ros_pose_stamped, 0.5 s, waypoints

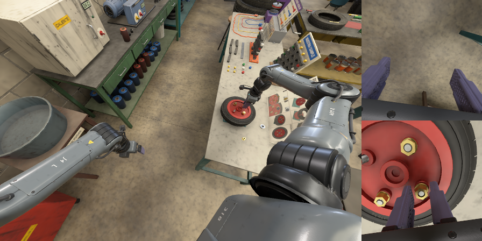R 223 -746 96, 0 0 -100, 39 -92 0, 27. L 500 16 160, 0 -4 -100, -71 -71 3, 94. Base. Camera 205 -47 818, 33 -34 -88, -72 -69 0
right_pose: {position: {x: 0.2228, y: -0.7464, z: 0.0957}, orientation: {x: -0.980, y: -0.198, z: 0.001, w: 0.000}}
right_gripper: {position: 0.0270}
left_pose: {position: {x: 0.5004, y: 0.0162, z: 0.1602}, orientation: {x: 0.924, y: -0.382, z: 0.007, w: 0.018}}
left_gripper: {position: 0.0940}
base: {forward: 0.0000, left: 0.0000, turn_left: 0.000}

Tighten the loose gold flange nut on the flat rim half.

right_pose: {position: {x: 0.2228, y: -0.7462, z: 0.0957}, orientation: {x: -0.976, y: -0.220, z: -0.001, w: 0.000}}
right_gripper: {position: 0.0000}
left_pose: {position: {x: 0.5006, y: 0.0162, z: 0.1602}, orientation: {x: 0.924, y: -0.382, z: 0.007, w: 0.017}}
base: {forward: 0.0000, left: -0.0001, turn_left: 0.000}
